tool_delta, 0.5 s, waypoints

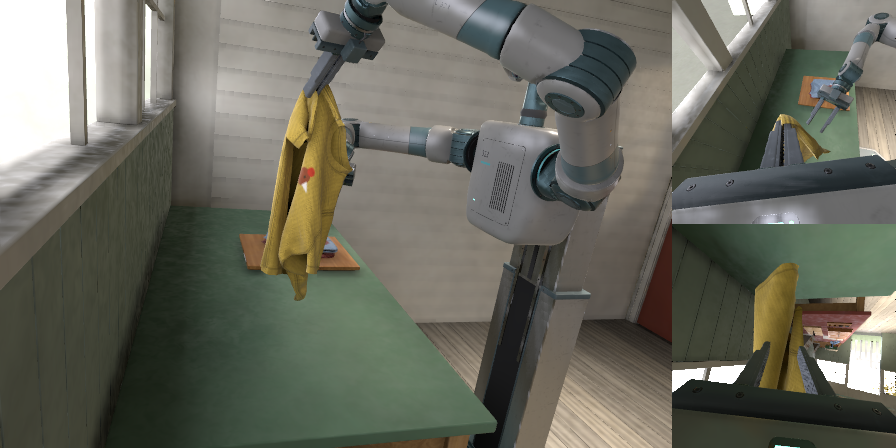R -11 264 1119, -16 37 -91, 99 2 -17, 51. L -48 5 973, -41 71 58, 82 0 57, 3. Base. Camera 590, 3 28 96, 99 -12 0

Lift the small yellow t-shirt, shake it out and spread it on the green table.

R494531552516485508497 L504482503515500486498 B500500500
